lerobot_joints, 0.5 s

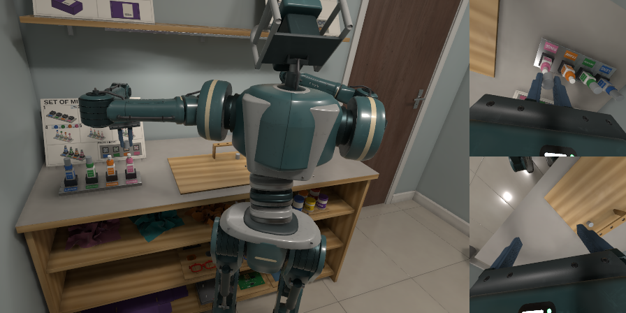R joints 91 14 -79 96 -88 101 -98, 417 3 257, 0 0 -100, 0 100 0, 110. L joints 87 120 -92 106 91 -85 24, 196 600 170, 0 -1 -100, -62 78 -1, 21. Torso joints 443. Base. Camera -767 36 663, 89 11 -44, 17 -98 8
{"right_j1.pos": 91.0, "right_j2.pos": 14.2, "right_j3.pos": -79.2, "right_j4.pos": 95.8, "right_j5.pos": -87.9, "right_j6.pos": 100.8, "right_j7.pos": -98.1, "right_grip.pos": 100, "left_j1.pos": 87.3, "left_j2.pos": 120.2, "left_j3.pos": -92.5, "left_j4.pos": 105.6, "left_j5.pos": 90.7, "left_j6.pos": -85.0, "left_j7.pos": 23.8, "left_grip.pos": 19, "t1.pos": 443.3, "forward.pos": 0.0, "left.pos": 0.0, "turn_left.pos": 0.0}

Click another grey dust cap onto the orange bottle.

{"right_j1.pos": 90.9, "right_j2.pos": 14.2, "right_j3.pos": -79.2, "right_j4.pos": 95.8, "right_j5.pos": -88.0, "right_j6.pos": 100.8, "right_j7.pos": -98.1, "right_grip.pos": 100, "left_j1.pos": 87.2, "left_j2.pos": 120.5, "left_j3.pos": -94.6, "left_j4.pos": 93.2, "left_j5.pos": 91.2, "left_j6.pos": -83.0, "left_j7.pos": 3.8, "left_grip.pos": 0, "t1.pos": 443.3, "forward.pos": 0.1, "left.pos": 0.1, "turn_left.pos": 0.0}
